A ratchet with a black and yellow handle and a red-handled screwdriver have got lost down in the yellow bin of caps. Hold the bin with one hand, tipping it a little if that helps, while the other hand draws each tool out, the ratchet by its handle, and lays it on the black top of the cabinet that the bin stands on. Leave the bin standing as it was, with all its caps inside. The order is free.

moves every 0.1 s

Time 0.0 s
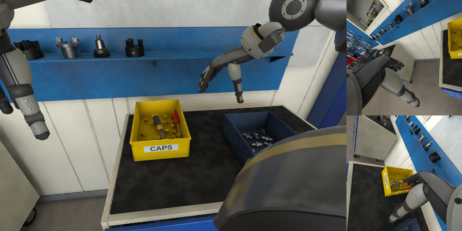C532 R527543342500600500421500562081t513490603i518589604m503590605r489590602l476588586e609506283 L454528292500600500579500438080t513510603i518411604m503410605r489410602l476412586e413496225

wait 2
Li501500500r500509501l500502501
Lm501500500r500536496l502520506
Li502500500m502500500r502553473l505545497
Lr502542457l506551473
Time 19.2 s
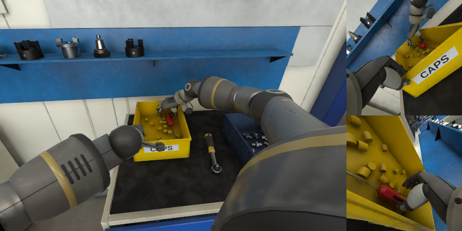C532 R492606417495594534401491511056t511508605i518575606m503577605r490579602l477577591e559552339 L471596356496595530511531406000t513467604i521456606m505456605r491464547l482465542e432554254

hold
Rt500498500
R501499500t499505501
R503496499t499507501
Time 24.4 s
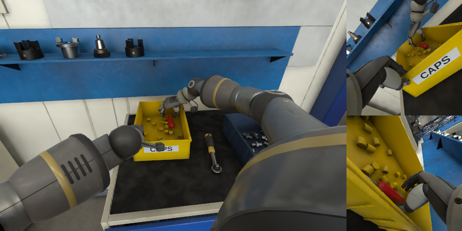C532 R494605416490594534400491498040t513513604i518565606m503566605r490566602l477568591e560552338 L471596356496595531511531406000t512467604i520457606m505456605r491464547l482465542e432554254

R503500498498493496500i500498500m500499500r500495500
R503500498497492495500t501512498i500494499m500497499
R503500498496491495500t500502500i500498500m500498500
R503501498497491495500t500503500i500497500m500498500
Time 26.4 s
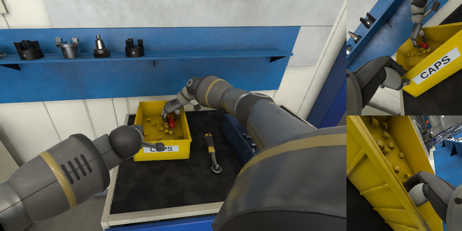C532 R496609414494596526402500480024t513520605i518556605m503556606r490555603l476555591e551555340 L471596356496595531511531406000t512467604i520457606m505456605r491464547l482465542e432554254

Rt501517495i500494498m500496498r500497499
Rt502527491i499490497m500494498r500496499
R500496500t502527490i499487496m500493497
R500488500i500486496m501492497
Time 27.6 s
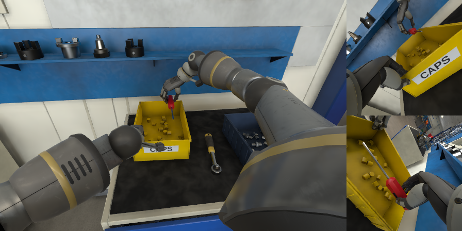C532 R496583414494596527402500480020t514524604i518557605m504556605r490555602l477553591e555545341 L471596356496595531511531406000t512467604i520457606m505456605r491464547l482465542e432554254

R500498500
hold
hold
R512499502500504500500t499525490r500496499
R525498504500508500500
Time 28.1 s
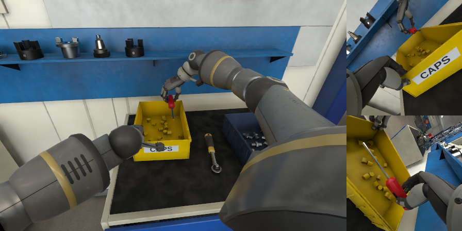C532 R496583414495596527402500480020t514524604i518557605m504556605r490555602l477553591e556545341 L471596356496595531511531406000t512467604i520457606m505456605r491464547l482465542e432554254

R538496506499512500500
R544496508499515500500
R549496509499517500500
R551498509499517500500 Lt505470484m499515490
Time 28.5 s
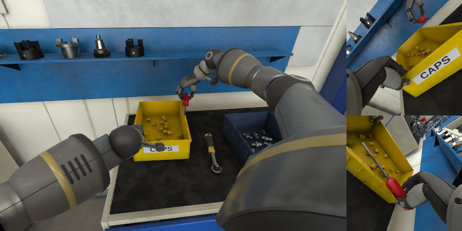C532 R513582417500596526400500500020t514524604i518557605m504556605r490555602l477553591e568542337 L471596356496595531511531406000t512467604i520457606m505456605r491464547l482465542e432554254

R548508508499516500500
R541520507499514500500
R526535505499509500500t498525490
R512546503
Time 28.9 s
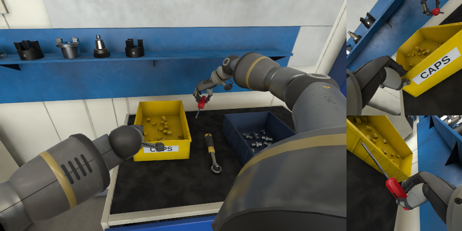C532 R533590421505597524403500523020t514524604i518557605m504556605r489555602l477553591e574541334 L471596356496595531511531406000t512467604i520457606m505456605r491464547l482465542e432554254

R503548500
R501543500
R500531500501500500500
R499522500t499519493i499489497m500494498r501496499
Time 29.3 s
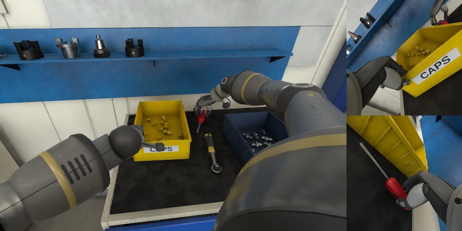C532 R534607421506597524403500523020t513524604i518557605m504556605r489555603l477553591e572547334 L471596356496595531511531406000t512467604i520457606m505456605r491464547l482465542e432554254

R500510500t500507498i500496499m500498499r500499500
Rt501500500i500501500m500501500r500501500
Rt501500500l500501500
Rt499500500i500501500m500501500r500501500l500502500
Rt499500500i500501500m500501500r500501500l500502500
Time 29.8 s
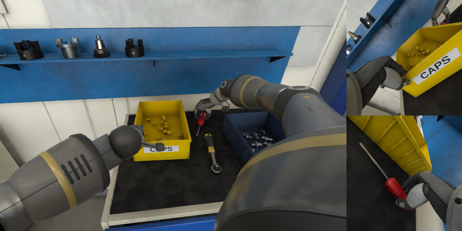C532 R534610421506597524403500523025t513521605i518559605m504558605r490557603l476554591e571548335 L471596356496595531511531406000t512467604i520457606m505456605r491464547l482465542e432554254

Rt499498500i500503500m500502500r500503500l500503500
Ri500502500m500502500
R500498500
R500488500t500495500i500504500m500505500r500505500l500508500
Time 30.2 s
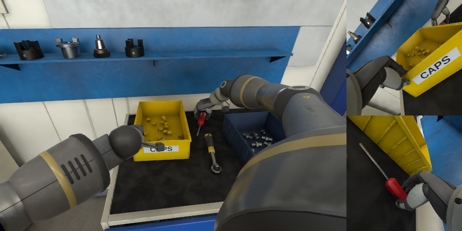C532 R534610421506597524403500523028t513520605i518561605m504560605r490560603l476557591e571548335 L471596356496595531511531406000t512467604i520457606m505456605r491464547l482465542e432554254

R500474500t500492500i500507500m500508500r500508499l500511500
R500460500m500506500
R499451500t500501500i500498500m500498500r500499500l501500500
R490451499501498499500t500503500
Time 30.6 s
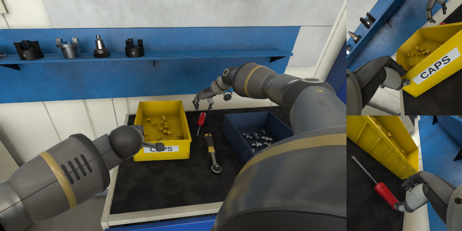C532 R534595421506597525403500523040t513513605i518566605m504566605r490566602l477567591e574542333 L471596356496595531511531406000t512467604i520457606m505456605r491464547l482465542e432554254

R479457499503494498500
R464474499505490496500e488497507
R453491498506487494500
R447501498508486494500
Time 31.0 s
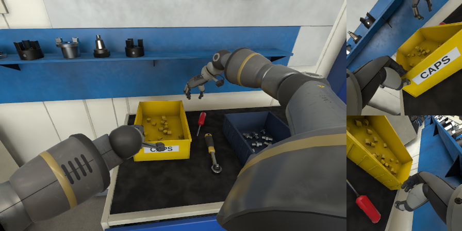C532 R520582421507595532401504510034t513516605i518563605m504562605r490563602l477564592e570540336 L471596356496595531511531406000t512467604i520457606m505456605r491464547l482465542e432554254

R447505498508485494500
R447504498508485494500
R448504498508486494500
R455504498507488495500
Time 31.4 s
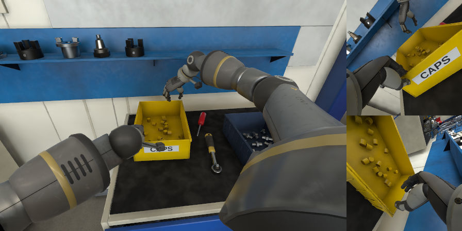C532 R497584420507589544401513489034t513516605i518563605m504562605r490563602l477564592e558544340 L471596356496595531511531406000t512467604i520457606m505456605r491464547l482465542e432554254

R465504499505490496500
R481502500
R494500500501498499500
R500500500
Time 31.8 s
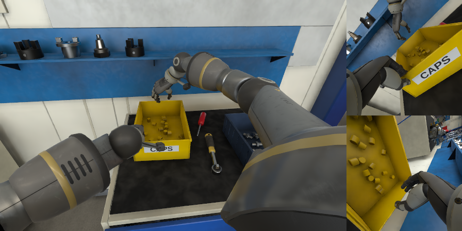C532 R488585420507587549403518481034t513516605i518563605m504562605r490563602l477564592e551545342 L471596356496595531511531406000t512467604i520457606m505456605r491464547l482465542e432554254

hold
hold
hold
hold
R502500500
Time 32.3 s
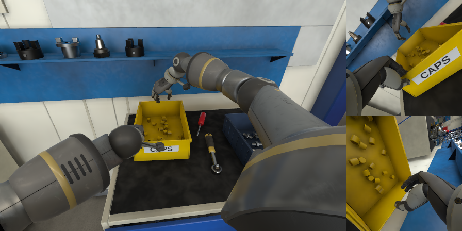C532 R488585420507587549404518481034t513516605i518563605m504562605r490563602l477564592e551545342 L471596356496595531511531406000t512467604i520457606m505456605r491464547l482465542e432554254

hold
hold
hold
R501518500500501500500t500498500i499502500m500503500r500503500l500503500
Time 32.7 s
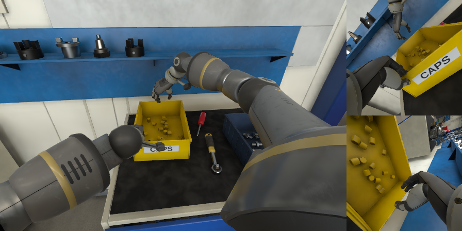C532 R488585420506587549403518481034t513516605i518563605m504562605r490563602l477564592e551545342 L471596356496595531511531406000t512467604i520457606m505456605r491464547l482465542e432554254

R502535501
R503546502500501500500t500498500i500502500r500502500
R502547502500501501500
R501539500
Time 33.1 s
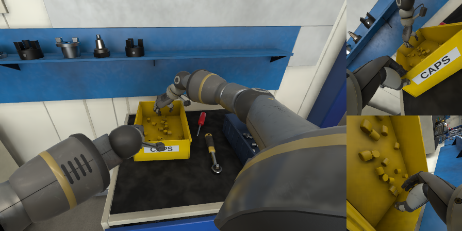C532 R489605420507587549403517483038t513514605i518565605m504565605r489565602l477567592e550552341 L471596356496595531511531406000t512467604i520457606m505456605r491464547l482465542e432554254

R502526500
R504512500
R507504499e505497499
R510500499
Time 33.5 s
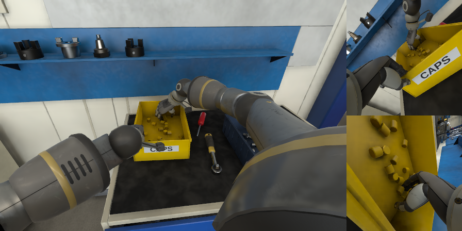C532 R491610420507587549403517483039t513514605i518565605m504565605r490565602l477567592e550554340 L471596356496595531511531406000t512467604i520457606m505456605r491464547l482465542e432554254

R510499500
R510500500
R509498500t500498500i500501500m500501500r500501500l500502500
R505486499t500495500i500505500m500505500r500505500l500503500
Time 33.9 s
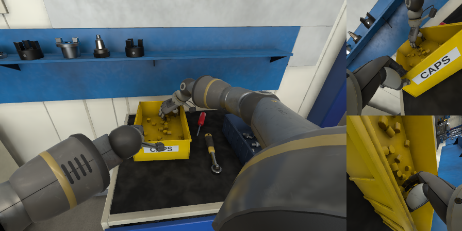C532 R495609420507587549403517483040t513513605i518566605m504566605r489566602l477568592e553553340 L471596356496595531511531406000t512467604i520457606m505456605r491464547l482465542e432554254

R499475496500500499500t500492500i500508500m500508500r500508500l500508500
R495476480499500497500t500492500i500508500m500508500r500508500l500506500
R493485463498500496500
R494493453498500495500l500502500
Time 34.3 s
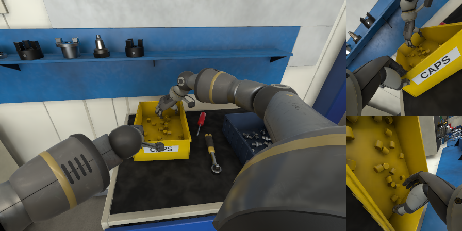C532 R493600409511587548404521482057t512505605i518574605m504574605r489574603l477575592e561548339 L471596356496595531511531406000t512467604i520457606m505456605r491464547l482465542e432554254

R494498451498500495500
R494499451498500495500
R494499451497500494500
R494504454497500495500
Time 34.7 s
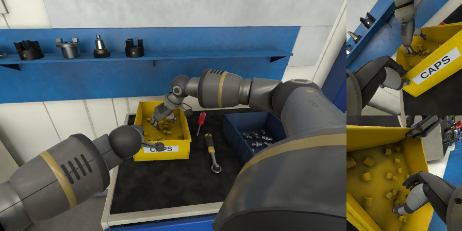C532 R491600388518587545406529482058t512504605i518574605m504575605r489575602l477575592e570544336 L471596356496595531511531406000t512467604i520457606m505456605r491464547l482465542e432554254

R495511460498501496500
R497519476499500497500
R499523491499500499500
R503516500
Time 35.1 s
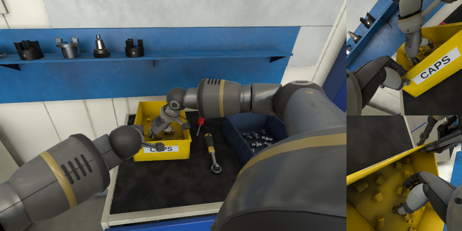C532 R490608380521587544407531482058t512504605i518574605m504575605r489575602l477575592e571545335 L471596356496595531511531406000t512467604i520457606m505456605r491464547l482465542e432554254

R507506502 Lt506469483i495517492m499515491
R509500503
R509500503
R509500502
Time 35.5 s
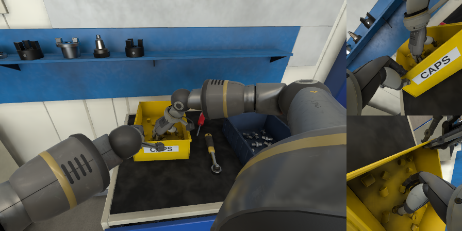C532 R494608381521588544407531482058t512504605i518574605m504575605r489575602l477575592e573544334 L471596356496595531511531406000t513467604i521457606m504456605r491464547l482465542e432554254

R509500502
R509500502
R509498502 Lt504476489i496513495m500511494
R505488501 Lt501491497i498504498m500504498
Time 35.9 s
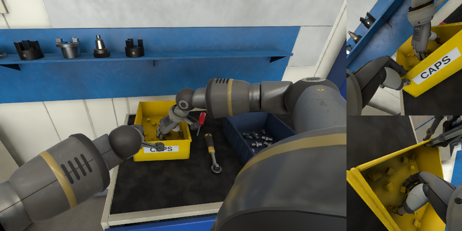C532 R498607381521588544407531482058t512504605i518574605m504575605r489575602l477575592e575542333 L471596356496595530511531405000t513468604i524457606m502456605r491464547l482465542e432554254

R502476501 L500499500t500500499i498500500m501500500
R500463500 L500491500t500499499i497499500m501499500
R500454499t500498500i500502500m500502500r500502500l500504499 L500481498t500499500i500497501m500499500
R505450495t500494500i500506500m500505500r500506500l500506498 L499469491t500498500i500498500m500498500
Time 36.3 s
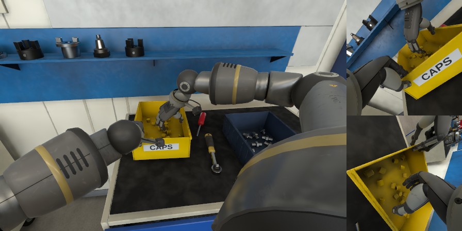C532 R498591381521588544407531482060t512503605i518576605m504576605r489576603l477577591e578539332 L471591355496595531511531406004t512471605i521454607m503455605r491464547l482465542e432552254

R511453490m500505500l500506498 L498463481t500500499i500497499m500496500
R519460483m500504500 L497466470t500505500i499493499m500493500r500501502l500501502
R525468478e524485482 L496473463t500509500i500489499m501491500r500501503
R524477477 L496477461t500511500i499488500m501489500r501502504l501502505
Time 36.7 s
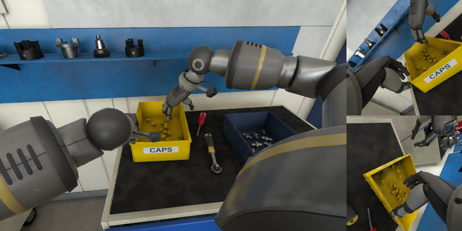C532 R507574374521587544407531482070t512498605i518580605m504581605r489581603l477580590e586532326 L470577342496595531511531406017t512476604i521446605m504446605r491465549l481466544e422544248

R519484482 L496480464t500511500i499489500m501489500r500501505l500501503
R511492490 L497485473t500511500i499490500m501489500
R504497497 L498490481t500511500i500490500m501489500r500500503l500500501
L499495491i500492500l501500501
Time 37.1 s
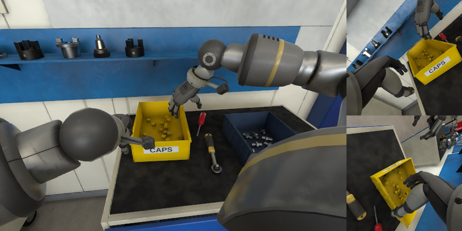C532 R511571370521587544407531482070t512498605i518580605m504581605r489581603l477580590e591529321 L469571331496595531511531406044t512489604i520433605m505432605r492466554l482467547e414541242

Lr500500502l501500501
L500500500l500500501
R500500500 Lm500499500l500500501
Ll500500501
Ll500500501
hold
R499500500
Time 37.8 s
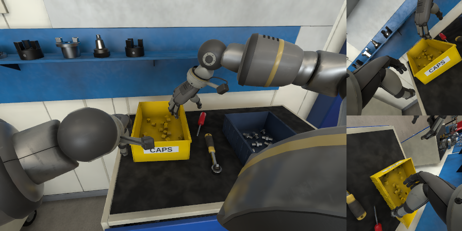C532 R511571370521588544407531482070t512498605i518580605m504581605r489581603l477580590e591529321 L469571331496595531511531406050t512492604i520430605m505429605r492466556l482467549e414540242

Ll501500501
hold
hold
hold
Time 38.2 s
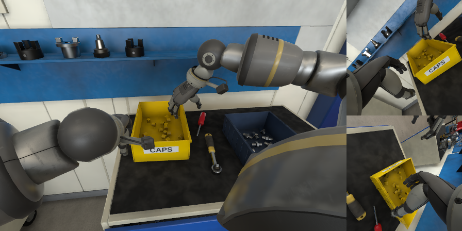C532 R510571370521588544407531482070t512498605i518580605m504581605r489581603l477580590e591529321 L469571331496595531511531406050t512492604i520430605m505429605r492466556l482467550e414540242

hold
hold
hold
hold
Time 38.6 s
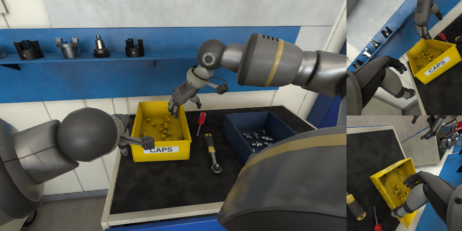C532 R510571370521588544407531482070t512498605i518580605m504581605r489581603l477580590e591530321 L469571331496595531511531406050t512492604i520430605m505429605r492466556l482467550e414540242

hold
hold
hold
hold
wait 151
done
